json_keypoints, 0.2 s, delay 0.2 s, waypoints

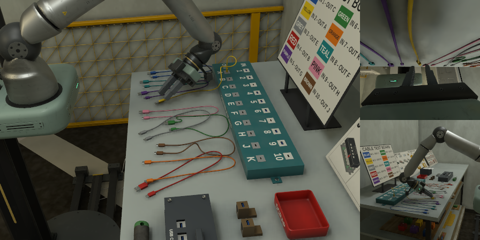R 431 59 33, -73 -36 -58, 45 -89 0, 27. Camera 432 -1041 656, 3 83 -55, 100 -7 -5
{"arm": {"points": [518.4, 102.2, 103.0, 420.6, 80.0, 32.9, 441.7, 37.8, 32.7]}}

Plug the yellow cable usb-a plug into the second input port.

{"arm": {"points": [512.8, 100.5, 91.1, 414.8, 78.5, 21.1, 436.3, 35.5, 21.1]}}
